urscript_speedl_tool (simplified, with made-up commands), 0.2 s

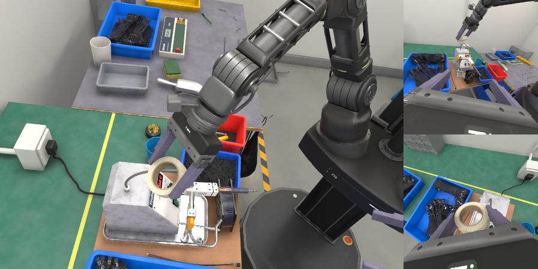R 4 548 352, -40 87 -28, -53 3 85, 84. L 425 535 233, -80 39 46, 50 -2 87, 110. Camera 1618, 11 75 65, 99 -15 0

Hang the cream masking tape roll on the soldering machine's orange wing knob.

right: speedl(in_tool([-0.060, -0.169, 0.041, 0.16, -0.55, -0.10]), a=5)
right: rq_move(84)
left: speedl(in_tool([0.000, 0.000, 0.000, 0.00, 0.00, 0.00]), a=5)
left: rq_move(0)
